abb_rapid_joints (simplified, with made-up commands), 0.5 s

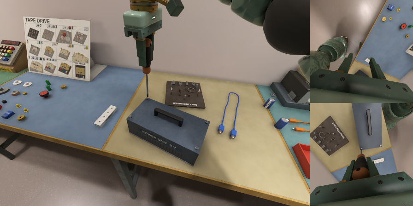R joints 131 -6 -100 46 -104 123 125, 577 26 1084, 0 1 -100, -90 44 0, 32. L joints 146 64 -99 101 -129 153 -113, 439 361 1124, 0 0 -100, 100 0 0, 50. Torso joints 217. Base. Head 0 43. Camera 204 0 1255, 73 0 -68, 0 -100 0
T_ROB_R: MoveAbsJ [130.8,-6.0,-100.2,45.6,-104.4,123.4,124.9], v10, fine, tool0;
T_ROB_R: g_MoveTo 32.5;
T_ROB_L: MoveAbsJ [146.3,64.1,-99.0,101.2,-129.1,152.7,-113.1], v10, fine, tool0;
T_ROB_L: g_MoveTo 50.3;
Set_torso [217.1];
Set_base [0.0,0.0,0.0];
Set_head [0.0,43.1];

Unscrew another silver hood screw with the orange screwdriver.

T_ROB_R: MoveAbsJ [130.7,-6.0,-99.8,45.6,-105.0,123.7,137.4], v10, fine, tool0;
T_ROB_R: g_MoveTo 0.3;
